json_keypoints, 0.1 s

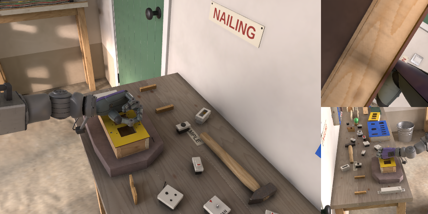R 763 38 109, 52 -83 -17, 85 53 4, 0, tips 17 42 102, 20 52 102, 5 42 112, -8 29 67, -18 28 65. Base. Camera 545 -482 601, 37 70 -62, 89 -44 3
{"arm": {"points": [699.8, 138.5, 129.8, 754.2, 33.2, 108.6, 771.2, 43.7, 109.3], "thumb": [17.5, 42.3, 102.5], "index": [20.2, 51.9, 102.3], "middle": [5.0, 41.7, 112.0], "ring": [-7.6, 29.0, 66.8], "little": [-17.9, 28.5, 65.2]}, "base": [0.0, 0.0, 0.000]}

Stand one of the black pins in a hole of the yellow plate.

{"arm": {"points": [699.3, 138.1, 121.4, 753.7, 32.8, 100.2, 770.7, 43.3, 100.9], "thumb": [17.7, 43.8, 101.9], "index": [20.6, 49.8, 100.8], "middle": [4.9, 42.1, 112.2], "ring": [-7.9, 28.9, 65.6], "little": [-16.6, 29.0, 66.1]}, "base": [-0.1, 0.0, 0.000]}
